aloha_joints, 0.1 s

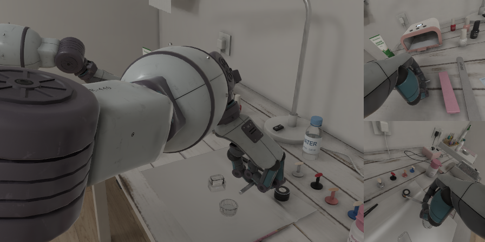R joints -8 78 27 96 47 -86 118, 503 -820 62, 18 4 -98, -34 -93 -10, 0, tips 24 46 133, 28 66 136, 9 56 79. L joints 97 -4 -87 57 49 -47 52, 834 -331 -1, -8 -20 -98, -92 39 0, 0, tips 24 -46 133, 27 -68 135, 8 -56 79. Torso joints 409. Camera -144 -888 524, 85 30 -44, 33 -94 1
[1.700, -0.065, -1.514, 0.999, 0.859, -0.824, 0.909, 0.00, 0.024, -0.046, 0.133, 0.027, -0.068, 0.135, 0.008, -0.056, 0.079, -0.142, 1.357, 0.469, 1.677, 0.821, -1.493, 2.061, 0.00, 0.024, 0.046, 0.133, 0.028, 0.066, 0.136, 0.009, 0.056, 0.079, 0.409]

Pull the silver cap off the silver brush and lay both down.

[1.696, -0.067, -1.517, 0.993, 0.858, -0.822, 0.908, 0.00, 0.025, -0.056, 0.129, 0.029, -0.057, 0.130, 0.008, -0.056, 0.079, -0.132, 1.431, 0.392, 1.597, 0.877, -1.502, 2.209, 0.00, 0.026, 0.055, 0.129, 0.030, 0.057, 0.130, 0.009, 0.056, 0.078, 0.408]
